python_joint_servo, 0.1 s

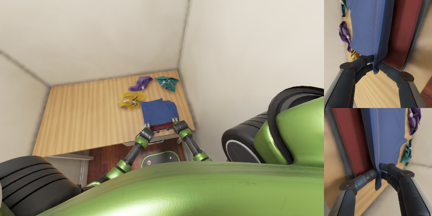R joints -12 -23 97 -2 -65 13, 402 -179 889, 75 0 -66, 66 0 75, 1, tips 0 -8 142, 12 9 146, -12 10 148. L joints -42 -15 91 -6 -70 44, 399 42 889, 75 0 -66, -66 0 -75, 1, tips 0 4 142, 12 -13 147, -12 -15 147. Torso joints 837. Base. Head -12 64. Camera 92 -13 1822, 43 -9 -90, -21 -98 0
right.servo_j([-0.209, -0.408, 1.699, -0.036, -1.142, 0.221])
right.gripper.move(0.001)
right.move_thumb(0.000, -0.008, 0.142)
right.move_index(0.012, 0.009, 0.146)
right.move_middle(-0.012, 0.010, 0.148)
left.servo_j([-0.739, -0.254, 1.585, -0.113, -1.217, 0.777])
left.gripper.move(0.001)
left.move_thumb(0.000, 0.004, 0.142)
left.move_index(0.012, -0.013, 0.147)
left.move_middle(-0.012, -0.015, 0.147)
torso.move(0.837)
base.move(0.000, 0.000, 0.000)
head.move(-0.211, 1.116)

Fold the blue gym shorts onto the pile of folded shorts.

right.servo_j([-0.215, -0.429, 1.693, -0.030, -1.126, 0.224])
right.gripper.move(0.000)
right.move_thumb(0.000, 0.015, 0.129)
right.move_index(0.012, -0.011, 0.135)
right.move_middle(-0.012, -0.017, 0.134)
left.servo_j([-0.768, -0.271, 1.578, -0.107, -1.204, 0.805])
left.gripper.move(0.000)
left.move_thumb(0.000, -0.018, 0.128)
left.move_index(0.012, 0.010, 0.135)
left.move_middle(-0.012, 0.008, 0.136)
